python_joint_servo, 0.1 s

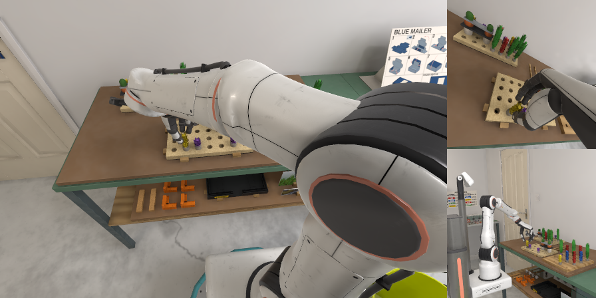R joints -38 0 114 -57 61 63, 534 238 120, 0 0 -100, 94 -34 0, 30, tips 21 41 177, 34 92 178, 9 92 178, -14 58 83, -31 58 76. Torso joints 326. Base. Camera 18 150 629, 65 -7 -76, -10 -100 0
arm.servo_j([-0.658, -0.004, 1.986, -0.990, 1.064, 1.092])
arm.gripper.move(0.030)
arm.move_thumb(0.021, 0.041, 0.177)
arm.move_index(0.034, 0.092, 0.178)
arm.move_middle(0.009, 0.092, 0.178)
arm.move_ring(-0.014, 0.058, 0.083)
arm.move_little(-0.031, 0.058, 0.076)
torso.move(0.326)
base.move(0.000, 0.000, 0.000)

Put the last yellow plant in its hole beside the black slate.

arm.servo_j([-0.625, -0.049, 1.995, -0.956, 1.052, 1.004])
arm.move_thumb(0.021, 0.040, 0.177)
arm.move_ring(-0.014, 0.058, 0.091)
arm.move_little(-0.030, 0.056, 0.081)
